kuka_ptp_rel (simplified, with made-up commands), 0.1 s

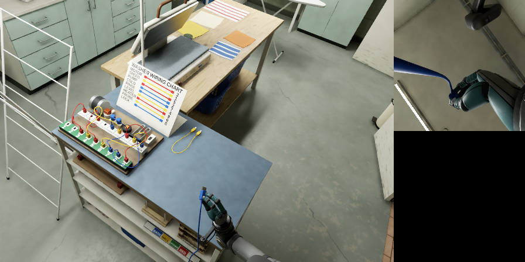R joints -72 3 -4 121 -12 -103 9, 160 411 1397, 5 86 51, -17 -50 85, 12, tips 13 27 105, 18 52 105, 3 52 105. Torso joints 574. Base. Camera -260 283 2156, 62 28 -73, 53 -84 12

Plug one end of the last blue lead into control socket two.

PTP_REL {A1 0.06, A2 0.02, A3 -0.05, A4 -0.01, A5 0.00, A6 -0.03, A7 0.11}
GRIP(0.0)
SET_base({forward -10.4, left -0.6, turn_left 0.04})
